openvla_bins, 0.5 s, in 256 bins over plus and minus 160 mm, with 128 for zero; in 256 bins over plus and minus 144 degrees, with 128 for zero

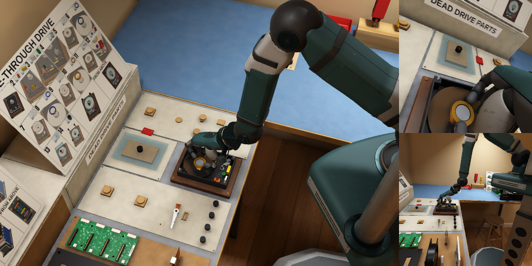R 1 88 1349, -15 73 67, -74 -53 42, 19, tips 15 23 107, 17 69 108, 6 44 65. Base. Camera 1145, 0 -62 -79

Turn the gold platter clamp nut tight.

128 128 128 128 128 128 70 128 126 128 127 131 128 128 128 132 128 128 128
